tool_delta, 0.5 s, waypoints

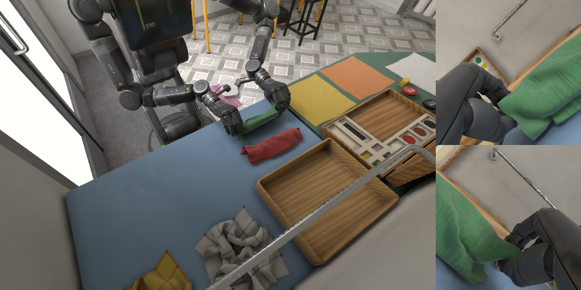R 62 620 497, 39 66 -64, 45 -75 -49, 1, tips 16 41 123, 20 56 125, 4 58 125, -13 53 122, -28 55 109. L 237 620 604, 40 66 -64, -24 75 62, 1, tips 16 -40 123, 21 -56 125, 4 -57 124, -13 -52 122, -28 -54 109. Base. Camera 663, -2 82 57, 100 2 0

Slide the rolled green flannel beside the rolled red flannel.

R502481498503501500499t500506498i500495498m500498499r500500500l500500500 L502519499497500500499t500494498i500505498m500501499r500500500l500500500
